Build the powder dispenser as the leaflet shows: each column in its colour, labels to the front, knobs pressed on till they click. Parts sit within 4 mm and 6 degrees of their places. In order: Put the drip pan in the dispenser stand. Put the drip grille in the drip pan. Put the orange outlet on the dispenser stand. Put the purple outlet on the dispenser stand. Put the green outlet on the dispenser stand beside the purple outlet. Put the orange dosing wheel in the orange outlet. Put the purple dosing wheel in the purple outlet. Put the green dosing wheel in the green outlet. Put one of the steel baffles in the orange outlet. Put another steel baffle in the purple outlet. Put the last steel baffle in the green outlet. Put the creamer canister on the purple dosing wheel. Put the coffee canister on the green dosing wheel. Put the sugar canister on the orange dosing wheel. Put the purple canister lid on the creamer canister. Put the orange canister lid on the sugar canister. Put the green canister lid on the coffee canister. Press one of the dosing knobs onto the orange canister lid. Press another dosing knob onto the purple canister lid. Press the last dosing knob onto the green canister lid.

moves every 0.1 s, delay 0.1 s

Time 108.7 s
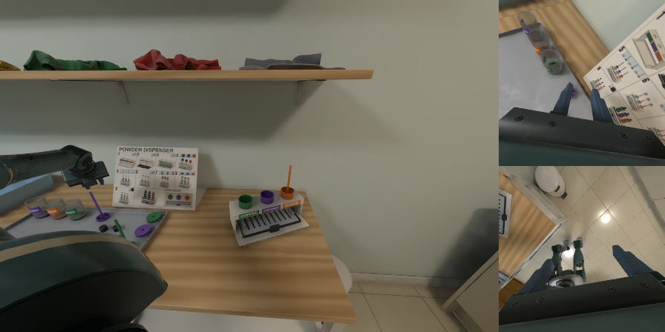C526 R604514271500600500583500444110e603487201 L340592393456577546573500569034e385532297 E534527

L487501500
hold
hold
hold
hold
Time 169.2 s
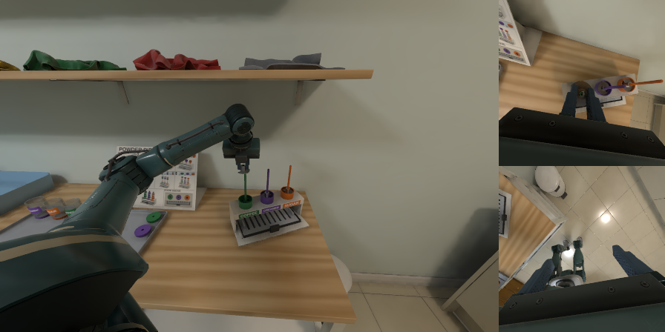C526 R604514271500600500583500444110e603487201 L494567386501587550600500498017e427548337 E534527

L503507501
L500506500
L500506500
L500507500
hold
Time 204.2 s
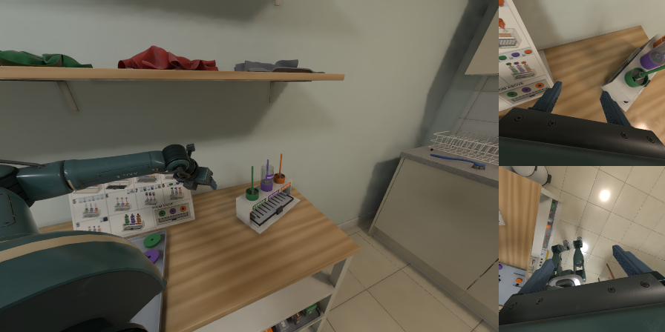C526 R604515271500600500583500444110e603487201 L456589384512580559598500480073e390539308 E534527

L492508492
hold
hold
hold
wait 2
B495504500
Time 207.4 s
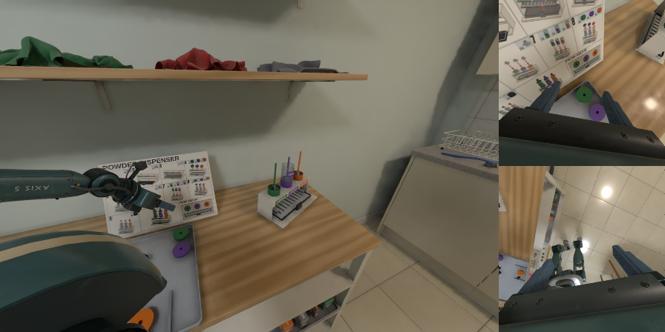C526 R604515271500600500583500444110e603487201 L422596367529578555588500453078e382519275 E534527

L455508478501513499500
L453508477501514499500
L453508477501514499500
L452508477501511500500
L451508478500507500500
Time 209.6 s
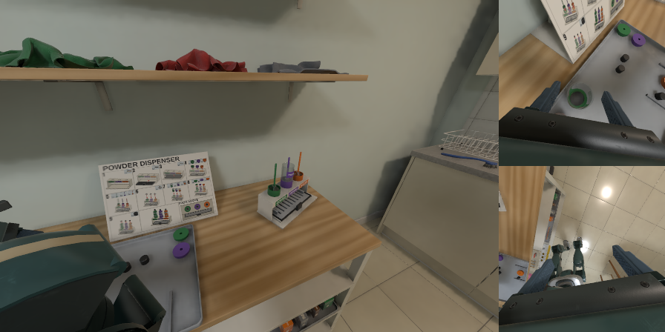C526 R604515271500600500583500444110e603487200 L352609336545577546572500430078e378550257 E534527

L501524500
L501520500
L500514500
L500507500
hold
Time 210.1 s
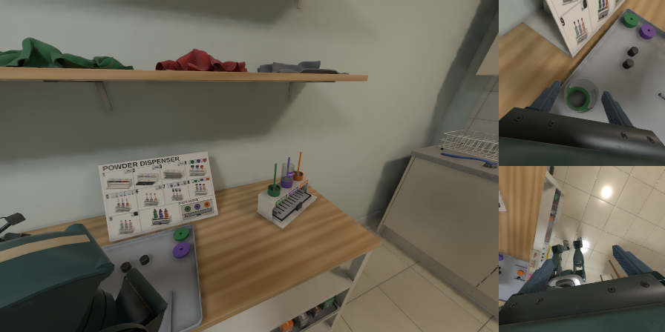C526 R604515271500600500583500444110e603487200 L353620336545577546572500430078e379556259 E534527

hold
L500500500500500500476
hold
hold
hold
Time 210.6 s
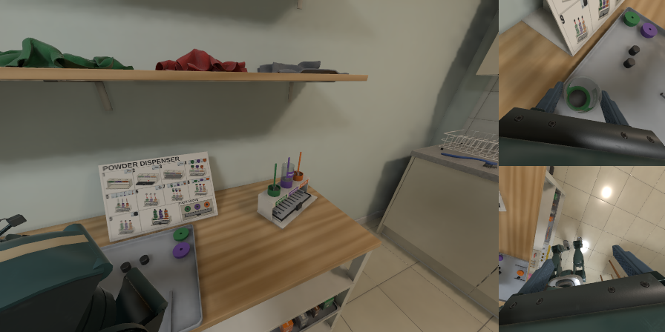C526 R604515271500600500583500444110e603487200 L353620336545577546572500430063e379556259 E534527

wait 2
L500499500500500500495
L500495500
L500489500
L500482499
L500479499
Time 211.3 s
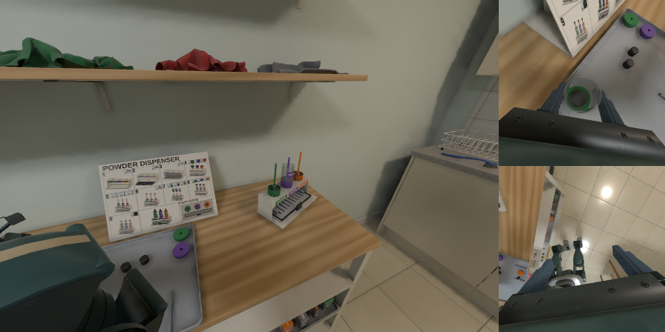C526 R604515271500600500583500444110e603487200 L353618336545577546572500430057e378555259 E534527

L500483500
L500490501
hold
hold
hold
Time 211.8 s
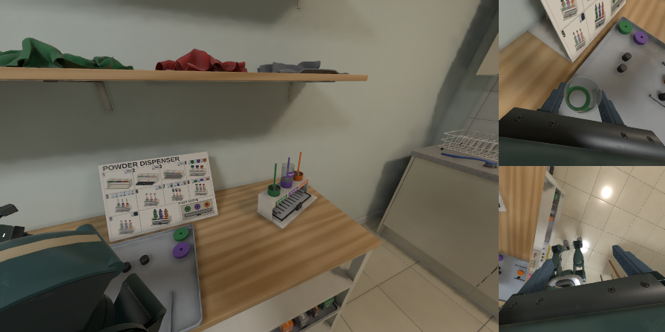C526 R604515271500600500583500444110e603487200 L353611336545577546572500430057e378551257 E534527

L511495510500499500500
L523489521500498500500
L534484530500497500500
L539483533500497500500
L543482534500497500500e499488504
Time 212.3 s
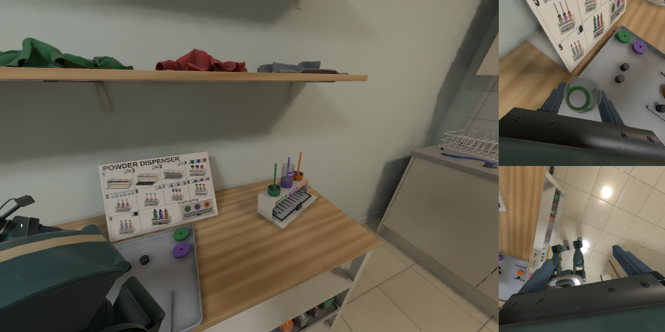C526 R604515271500600500583500444110e603487200 L361608344543577547573500432057e378548257 E534527

L543482534500497500500
L544481533500497500500
L544481532500497500500
L545482531500497499500
L545482530500497499500
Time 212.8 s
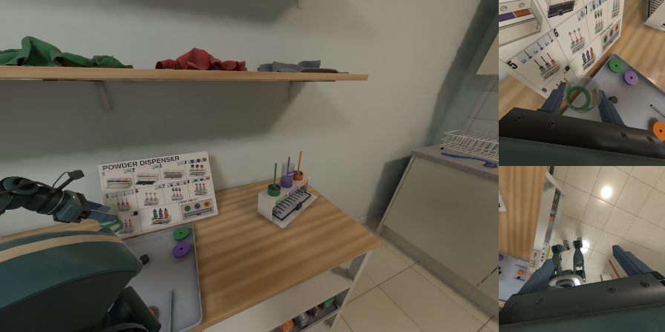C526 R604515271500600500583500444110e603487201 L384598361540577549577500436057e377539262 E534527

L547482529500496500500e502487522
L547482528501496500500
L548483527501497500500
L548483526500497500500
L549483525500497500500
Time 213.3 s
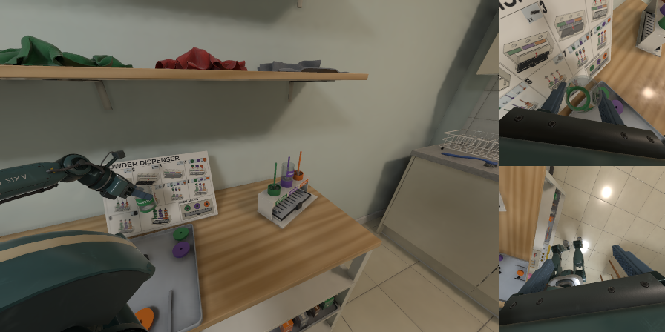C526 R604514271500600500583500444110e603487201 L408589376538577552581500441057e379532274 E534527

L550483524500497499500e507498531
L550483523500496499500e508503532
L550483522500496500500e510508535
L551484520500497500500
L552483520500497500500
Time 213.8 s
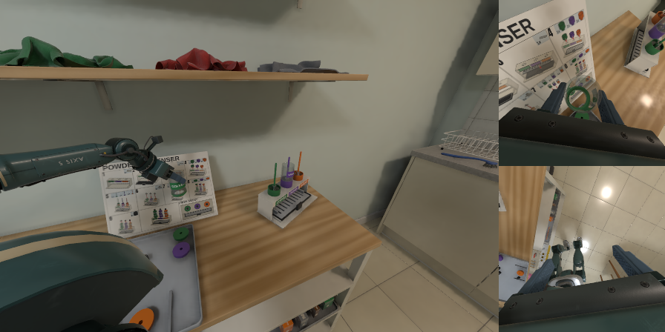C526 R604515271500600500583500444110e603487201 L434581389534577554584500446057e383531291 E534527

L551484518500496500500
L552483517500496500500
L553483516500497499500
L553483515501497499500
L553483513501497500500
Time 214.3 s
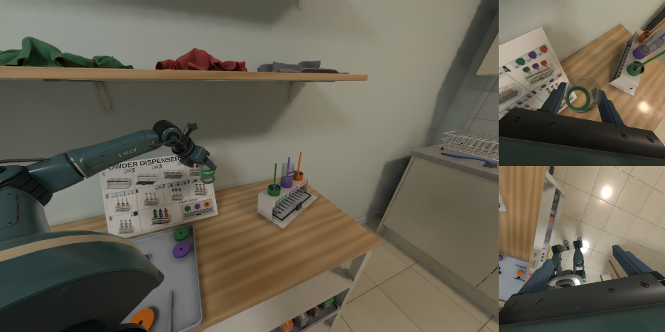C526 R604515271500600500583500444110e603487201 L462572398531577555587500451057e394543313 E534527

L553483512500496500500
L554484511500497500500
L554484510500497500500e549502531
L555484508500497500500e551498527
L555482507501497500500
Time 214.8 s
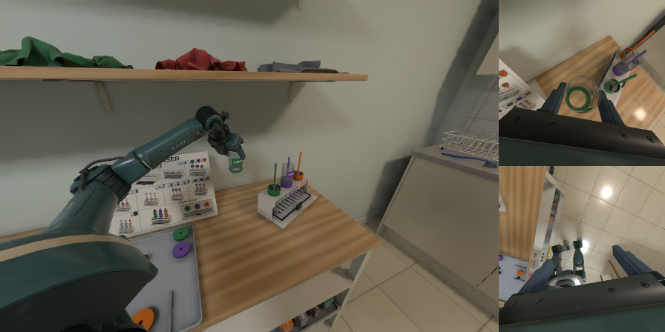C526 R604515271500600500583500444110e603487200 L489563405528577557590500456057e418551333 E534527

L554484506501497500500
L552485505500497500500
L547489504500497500500
L542493503500498500500
L532497502500498500500
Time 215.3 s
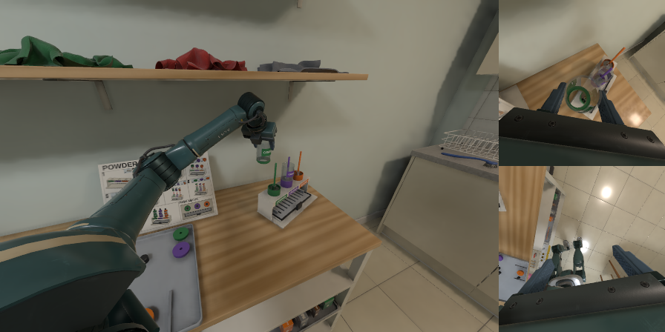C526 R604514271500600500583500444110e603487201 L517555408525577559592500461057e445547342 E534527

L523499501
L512500500
hold
hold
hold
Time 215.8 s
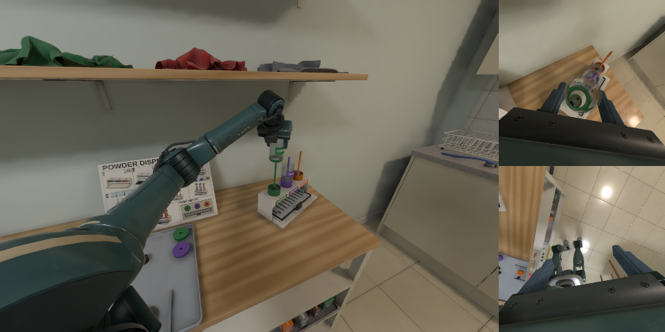C526 R604515271500600500583500444110e603487201 L527554408523577559593500463057e455545343 E534527

L500500500
hold
hold
L500514500
L500529500
L500544501501500499500
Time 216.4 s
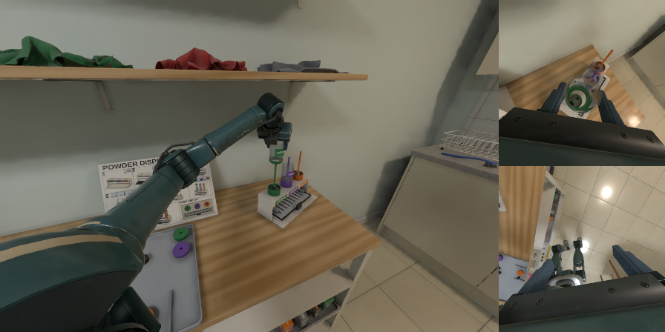C526 R604515271500600500583500444110e603487201 L527558408523577559593500463057e455546343 E534527

L501548501
L500548500
L500542500
L500533499
L500523500
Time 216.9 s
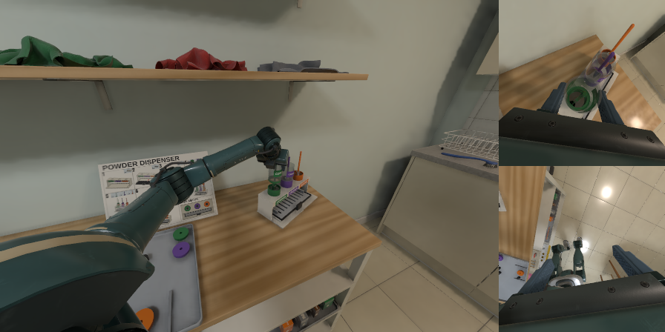C526 R604514271500600500583500444110e603487201 L528581408524576560593499463057e450557341 E534527

L500511500
hold
hold
hold
L500501500
L500503500
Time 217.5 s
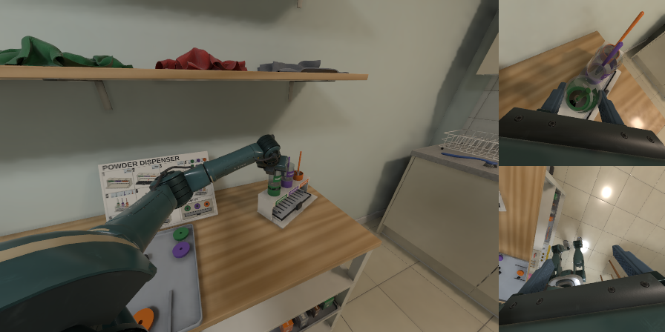C526 R604515271500600500583500444110e603487201 L528586408525576560593499463057e449560341 E534527

L500505500
L500505500
L500506501
L500506501
L500506500
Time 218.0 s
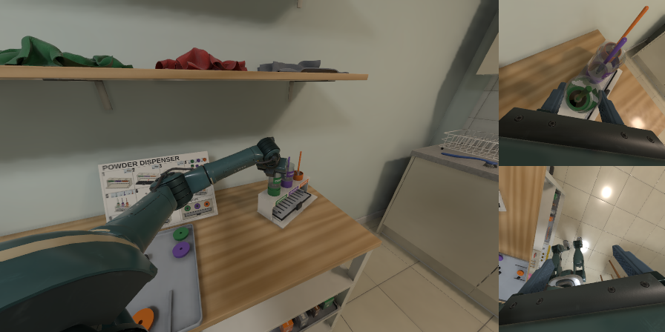C526 R604514271500600500583500444110e603487201 L528588408525576560593499463057e449561340 E534527

L500505500
hold
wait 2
L500502500
L500500500499499500515
hold
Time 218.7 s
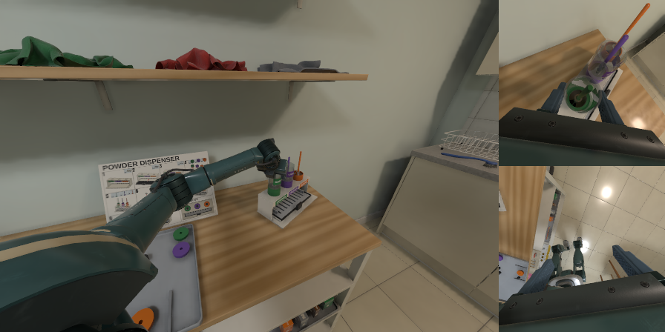C526 R604515271500600500583500444110e603487201 L528589408524576560593500463057e449561340 E534527

L500500500500500500500
hold
L499498498
L496489491
L493479483
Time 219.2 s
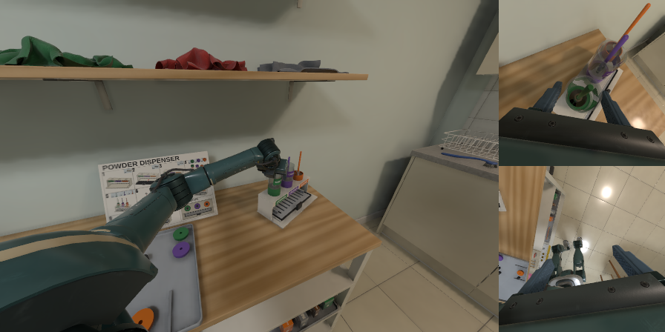C526 R604514271500600500583500444110e603487201 L527589408524576560593500463072e449561340 E534527

L492475481
L492480484
L484491488
L473500490
L460506490500499501500
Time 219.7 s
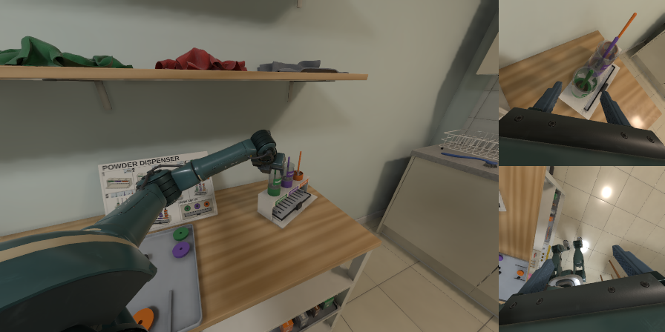C526 R604515271500600500583500444110e603487201 L521580399524576560593500463072e442558340 E534527

L452507488500499500506
L448508486500499500500
L446507485
L446507485499499500500
L446508485
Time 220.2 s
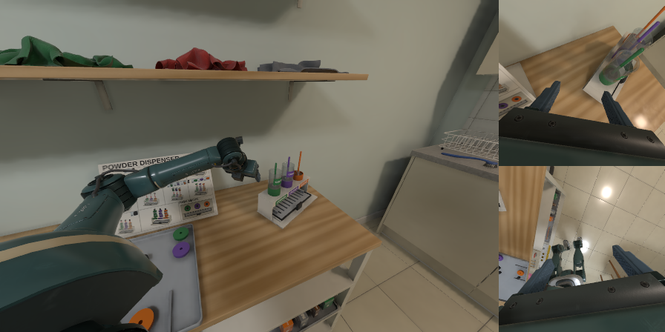C526 R604514271500600500583500444110e603487201 L495583392523576561594500465078e418557332 E534527

L446508485500499501500
L446508485500499501500
L446507485500498500500
L446507485
L446508485
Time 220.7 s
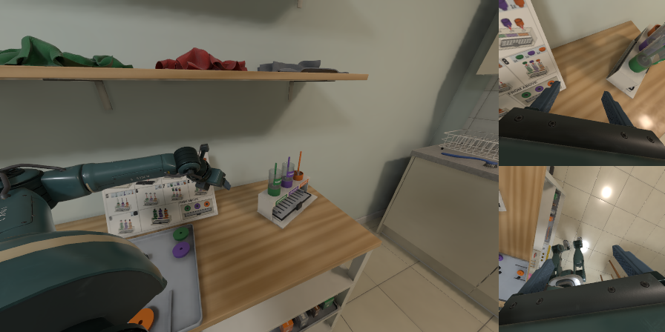C526 R604515271500600500583500444110e603487201 L467587384522576561594500467078e394543313 E534527

L446508485499499500500e479465455
L445508484
L446507484500499500500
L446507484
L447507484500499501500
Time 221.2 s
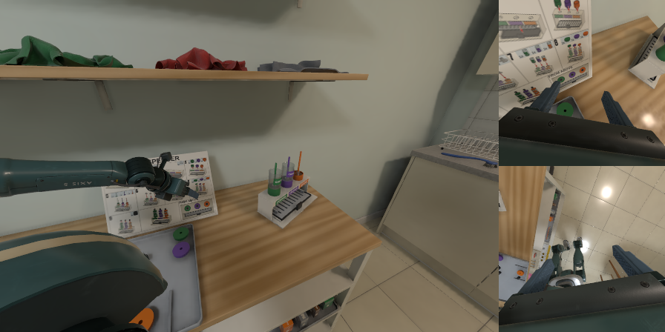C526 R604514271500600500583500444110e603487201 L439591376521576561595500468078e383525289 E534527

L446508483500498501500
L446508483
L446508483500499500500e499491471
L446507483500499500500e494508468
L447508482500499500500e490523464
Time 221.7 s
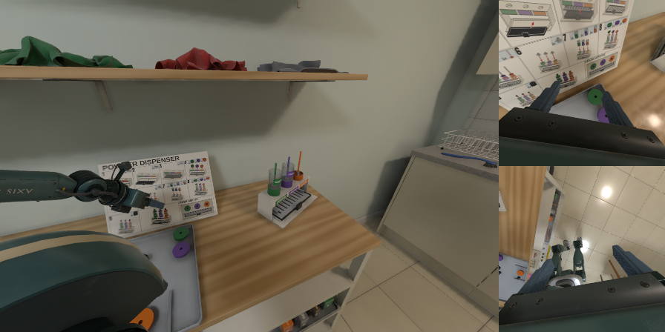C526 R604515271500600500583500444110e603487201 L411595367519576562596500471078e383514272 E534527

L448508481499499500500e491529464
L448508480e493533466
L448508480
L448509479500499500500
L449509478
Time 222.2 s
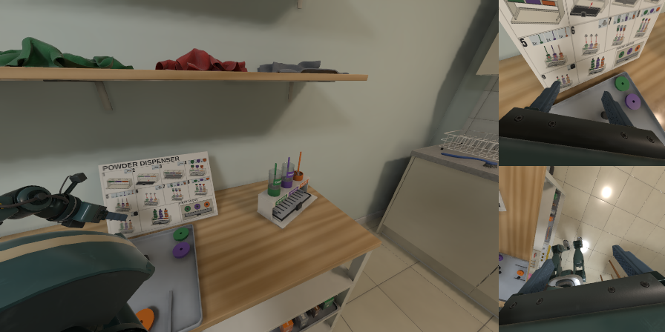C526 R604515271500600500583500444110e603487201 L383599357518576562596500472078e379530254 E534527

L449508478
L449508478500499501500
L449508477
L449508475
L450507474500499500500
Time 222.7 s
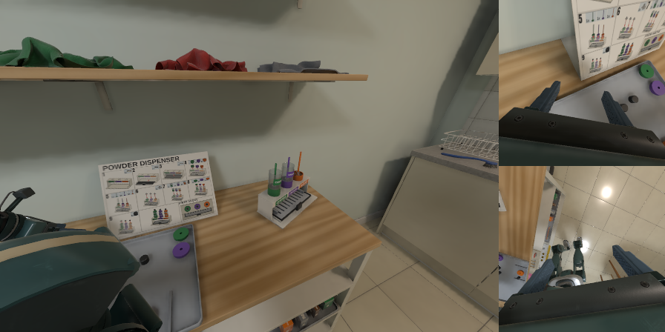C526 R604515271500600500583500444110e603487200 L356603345517576562597500474078e380542246 E534527

L452507473
L457507473
L464507474500499501500
L473505478
L482503484499499500500
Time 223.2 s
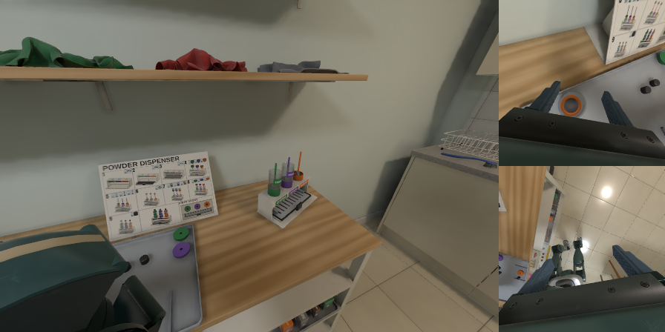C526 R604515271500600500583500444110e603487200 L334607331516576563597500475078e380550247 E534527

L491502492499499500500
hold
hold
hold
hold
L502505501500504500500
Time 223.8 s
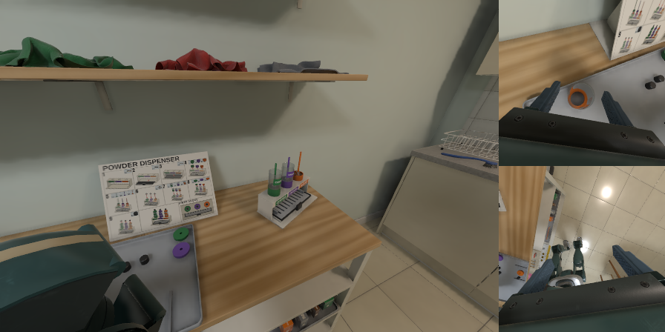C526 R604515271500600500583500444110e603487201 L331608328516577562597500476078e380551247 E534527

L504511503500508500500
L504519504500510500500
L503525503500508500500
L502525501
L501520500
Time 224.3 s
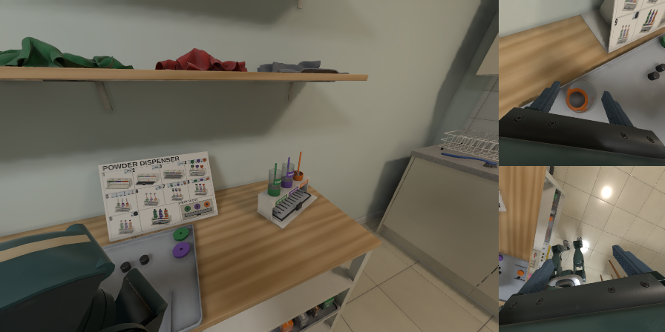C526 R604515271500600500583500444110e603487200 L332616329523577560593500464078e379556253 E534527

L500512500
hold
hold
L500499499500501500475
hold
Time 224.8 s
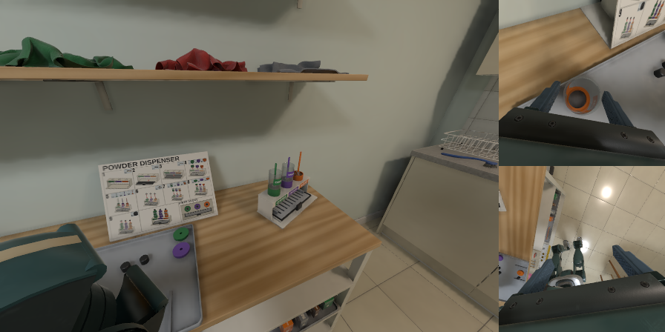C526 R604515271500600500583500444110e603487201 L332620330523577560593500464078e380559255 E534527

L500500500500500500500
hold
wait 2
L500499500500500500495
L500495500
L499489500
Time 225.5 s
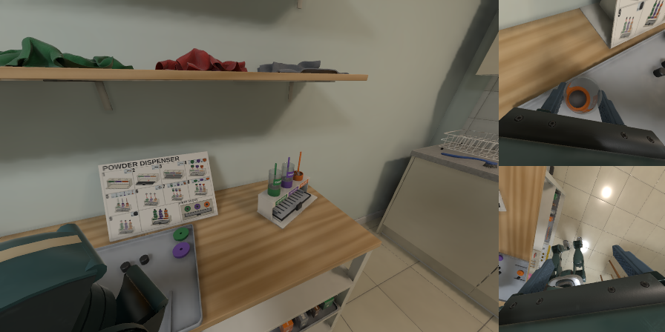C526 R604515271500600500583500444110e603487201 L332620329524577560593500463057e379559255 E534527

L499482500
L500478500
L501483500e500494494
L500491500
L500497500
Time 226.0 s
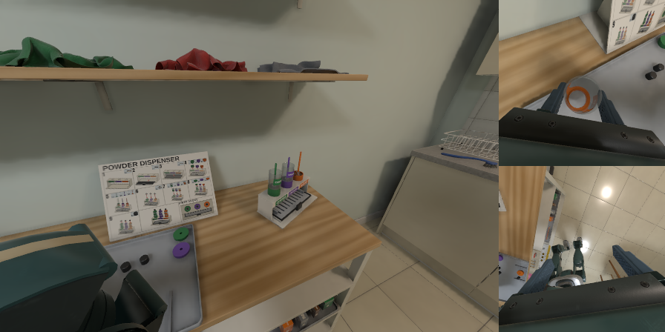C526 R604515271500600500583500444110e603487201 L332612329523577560593500463057e379555253 E534527

hold
L500499500
hold
L502499501
L512495507500499500500
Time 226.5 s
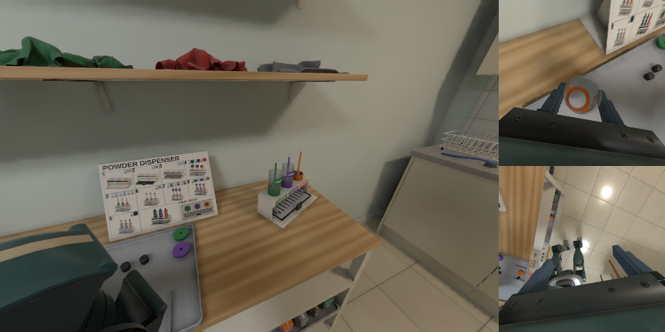C526 R604515271500600500583500444110e603487201 L332611329524577560593500463057e379555253 E534527

L524489514500497500500
L535484520500497500500
L541482523500497500500
L540483523500497500500
L535484520500497500500
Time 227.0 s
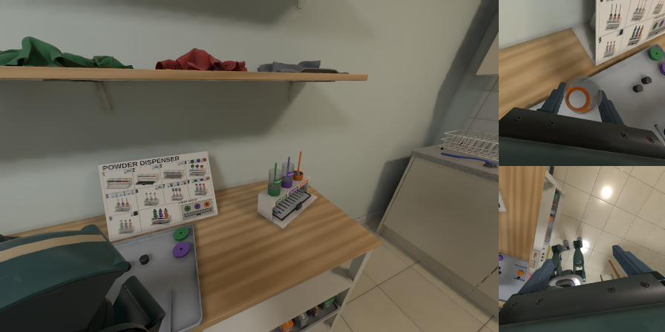C526 R604515271500600500583500444110e603487201 L346605337521577561595500467057e380548246 E534527

L527488516500498499500
L519492511500498499500
L510495506
L503498502501500500500
hold
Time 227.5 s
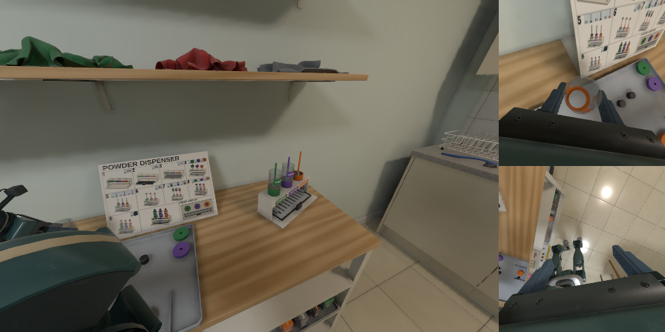C526 R604515271500600500583500444110e603487201 L358600345518577561596500471057e380541245 E534527

hold
B501500500
B504497500
B509493500
B517488500
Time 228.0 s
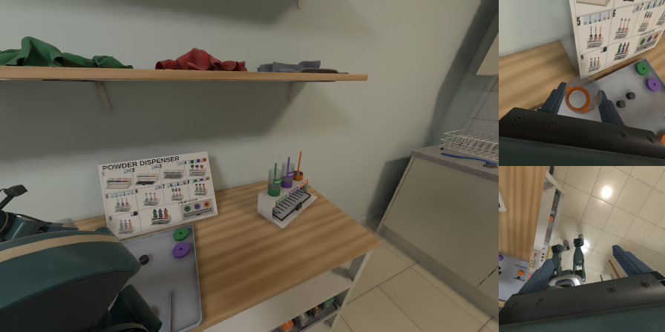C526 R604515271500600500583500444110e604487201 L358600345519576562596500471057e380541244 E534527

B524483500
B531478500
B537474500
B542471500
B546468500
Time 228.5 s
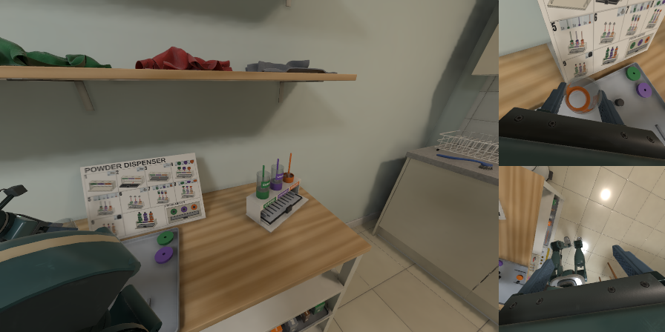C526 R604515271500600500583500444110e603487201 L358600345519576562596500471057e380541245 E534527

B550466500
B553463499
B555462499
B555461500
B555461500
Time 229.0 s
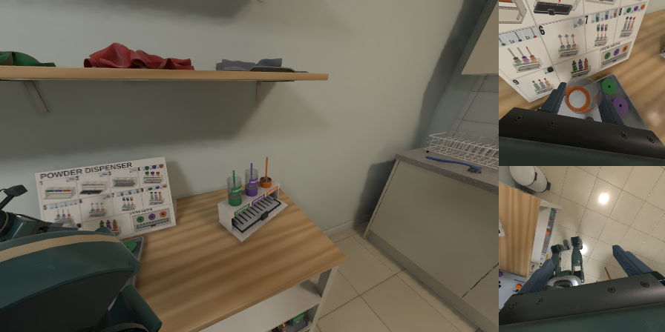C526 R604515271500600500583500444110e603487201 L358600344519576562596500471057e380541244 E534527

B554462500
B552464500
B550466500
B546468500
B541471500
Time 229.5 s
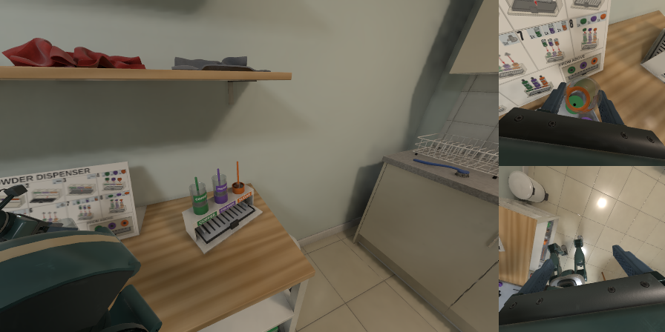C526 R604515271500600500583500444110e603487200 L358600344519576562596500471057e380541244 E534527

B535475500
B529480499
B523484499
B517489500
B509493501
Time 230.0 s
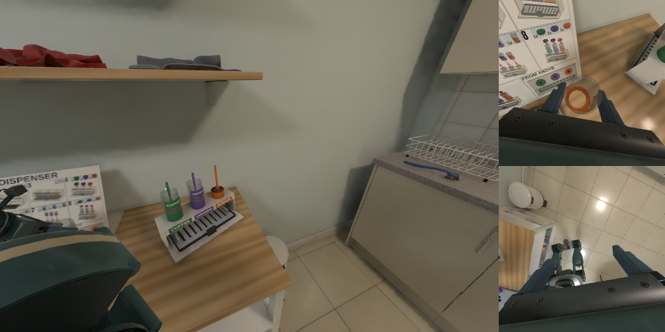C526 R604515271500600500583500444110e603487200 L358600344519576562596500471057e380541244 E534527

hold
hold
hold
hold
hold
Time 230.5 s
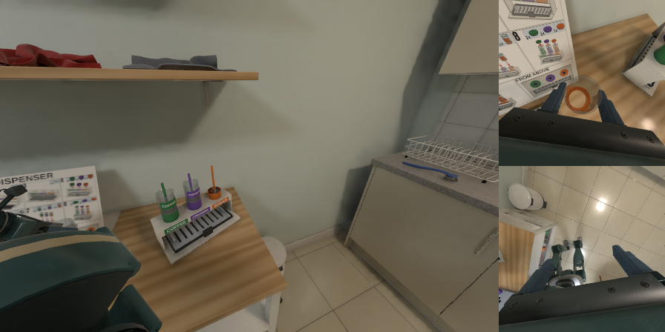C526 R604515271500600500583500444110e603487201 L358600345519576562596500471057e380541244 E534527

hold
hold
L505490511500499500500
L510479524
L515470534500498500500
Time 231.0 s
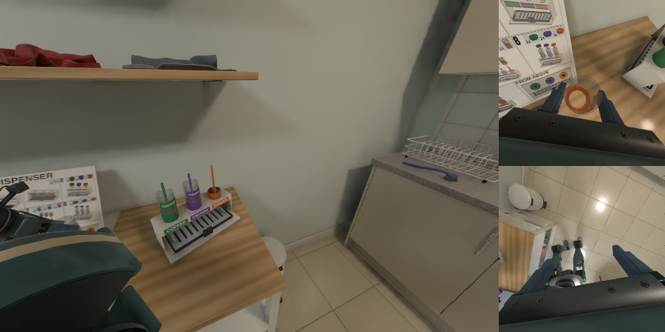C526 R604515271500600500583500444110e603487201 L360597347518576562596500472057e380540245 E534527

L516468536500497500500
L515472534
L515478532501498500500
L517483536501497500500
L521486543500497500500e501490534
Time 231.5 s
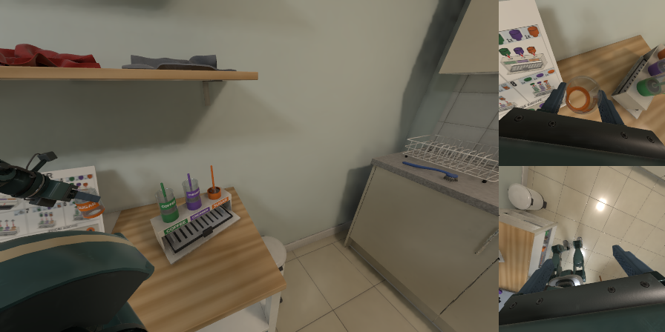C526 R604515271500600500583500444110e603487201 L367584365516576563597500476057e379530258 E534527

L525487547500497500500e502492540
L527487549500497500500e505492541
L528486548501496500500e507493542
L530486547500496500500e508500542
L531486545500497500500e510502541
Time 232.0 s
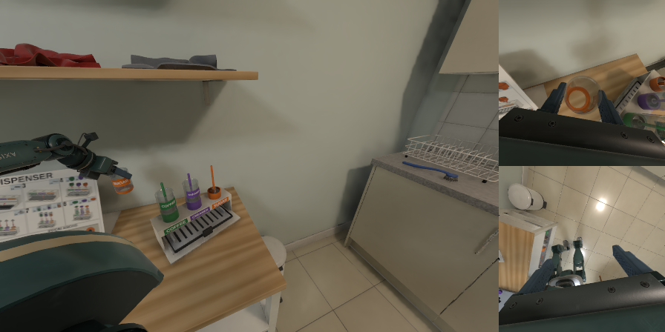C526 R604515271500600500583500444110e603487201 L381577390512576563598500482057e380525278 E534527

L533487544500497500500e511508540
L536487542501497501500
L539486541501496501500
L541487537500496500500
L544487533500497500500
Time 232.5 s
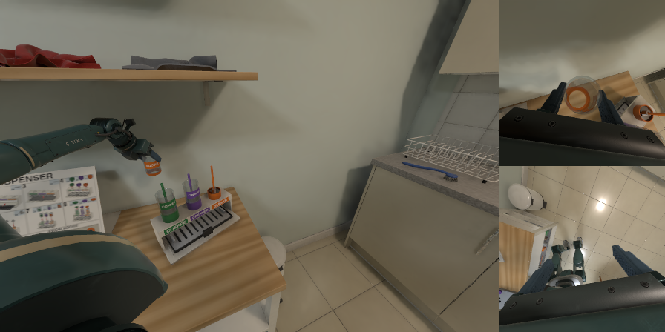C526 R604515271500600500583500444110e603487201 L400571412508577564599500488057e387531300 E534527

L547486527501497500500
L549486521501496500500
L552485512501496500500
L554485503500496500500
L554486493500497500500
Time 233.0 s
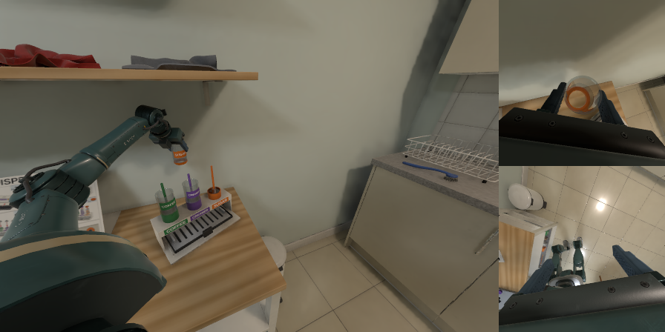C526 R604515271500600500583500444110e603487200 L425564423504577564600500494057e400548320 E534527

L552487484500497500500
L549487476500497500500
L546488471500497500500
L541490469500497500500
L534493470500497500500
